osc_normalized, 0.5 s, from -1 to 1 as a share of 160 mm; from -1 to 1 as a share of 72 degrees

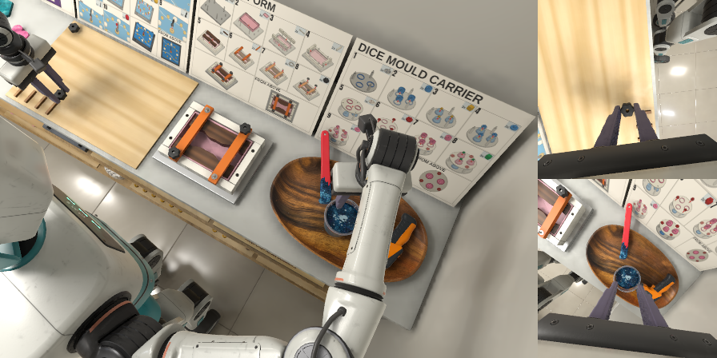R 515 -363 212, 0 0 -100, 63 -78 0, 45. L 301 457 63, 1 0 -100, -98 -20 -1, 30. Base. Camera 238 -361 962, 25 21 -94, 64 -77 0

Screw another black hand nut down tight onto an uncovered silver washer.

[0.000, 0.000, 0.000, 0.000, 0.000, 0.000, 0.30, 0.109, -0.548, 0.270, -0.004, 0.002, 0.363, 0.99, 0.000, 0.000, 0.000]
